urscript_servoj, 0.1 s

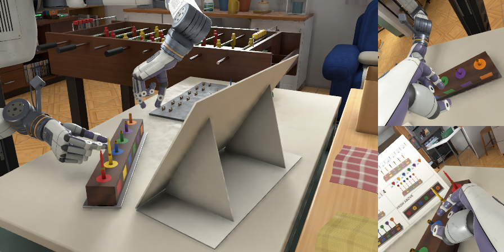R joints -6 8 -48 114 -55 -46 135, 459 61 79, 62 74 -28, 77 -64 0, 8, tips 15 31 124, 15 63 125, 7 44 75, -10 41 66, -22 39 59. L joints 90 48 -101 90 128 -83 -99, 476 208 141, 0 0 -100, 70 71 0, 10, tips 15 -29 124, 15 -65 125, 7 -43 74, -10 -40 66, -21 -39 60. Torso joints 656. Base. Camera 1098 -397 448, -58 71 -40, 78 63 0
servoj([-0.1007, 0.1320, -0.8429, 1.9900, -0.9526, -0.7981, 2.3515]) # right
rq_move(234) # right
set_thumb([0.015, 0.031, 0.124]) # right
set_index([0.015, 0.063, 0.125]) # right
set_middle([0.007, 0.044, 0.075]) # right
set_ring([-0.010, 0.041, 0.066]) # right
set_little([-0.022, 0.039, 0.059]) # right
servoj([1.5785, 0.8426, -1.7619, 1.5675, 2.2270, -1.4533, -1.7255]) # left
rq_move(227) # left
set_thumb([0.015, -0.029, 0.124]) # left
set_index([0.015, -0.065, 0.125]) # left
set_middle([0.007, -0.043, 0.074]) # left
set_ring([-0.010, -0.040, 0.066]) # left
set_little([-0.021, -0.039, 0.060]) # left
set_torso([0.656])
set_base([0.000, 0.000, 0.0000])

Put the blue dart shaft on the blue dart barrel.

servoj([-0.1009, 0.1312, -0.8429, 1.9901, -0.9534, -0.7991, 2.3514]) # right
rq_move(235) # right
set_middle([0.007, 0.043, 0.074]) # right
set_little([-0.021, 0.039, 0.059]) # right
servoj([1.5904, 0.9464, -1.7804, 1.6222, 2.2315, -1.3717, -1.6322]) # left
set_index([0.015, -0.066, 0.125]) # left
set_middle([0.006, -0.044, 0.074]) # left
